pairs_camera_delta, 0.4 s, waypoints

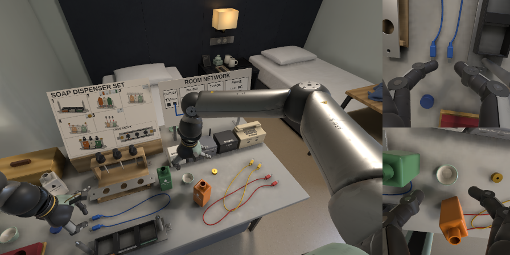R -17 147 747, -7 65 76, 86 -34 37, 63, tips 0 -41 145, 23 103 129, 0 39 147, -23 98 133. L -375 315 626, 22 60 77, 35 69 -63, 22, tips 0 21 145, 23 -102 130, 0 -19 147, -23 -102 130. Base. Camera 1541, 0 -74 -68

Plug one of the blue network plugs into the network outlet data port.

R: position x=+0 y=+0 z=+0 grip=-1 thumb thumb_x=+0 thumb_y=+0 thumb_z=+0 index index_x=+0 index_y=+0 index_z=+0 middle middle_x=+0 middle_y=+0 middle_z=+0 ring ring_x=+0 ring_y=+5 ring_z=-5 | L: position x=+0 y=+68 z=+56 rotation rx=-0.3 ry=-1.6 rz=-1.2 grip=+1 thumb thumb_x=+0 thumb_y=+1 thumb_z=+0 index index_x=+0 index_y=-1 index_z=-1 middle middle_x=+0 middle_y=+0 middle_z=+0 ring ring_x=+0 ring_y=-1 ring_z=-1 | base forward=+0 left=+0 turn_left=+0.0
